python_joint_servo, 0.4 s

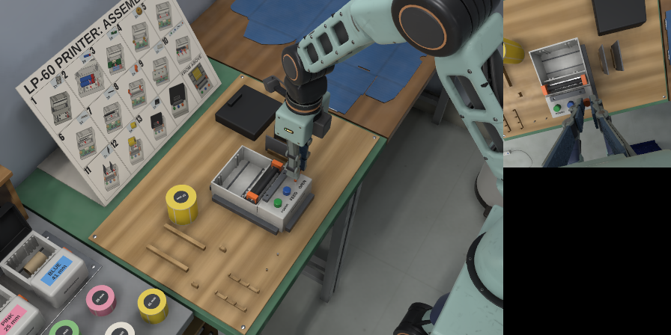R joints -9 32 -23 117 22 35 -28, 456 -76 91, 1 0 -100, -1 -100 0, 15. Torso joints 400. Base. Camera 120 628 1093, 32 -52 -79, -85 -53 0
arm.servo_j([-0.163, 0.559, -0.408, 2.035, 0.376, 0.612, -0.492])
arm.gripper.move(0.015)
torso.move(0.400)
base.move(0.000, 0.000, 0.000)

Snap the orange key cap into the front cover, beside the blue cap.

arm.servo_j([-0.175, 0.555, -0.404, 2.045, 0.379, 0.608, -0.481])
arm.gripper.move(0.008)
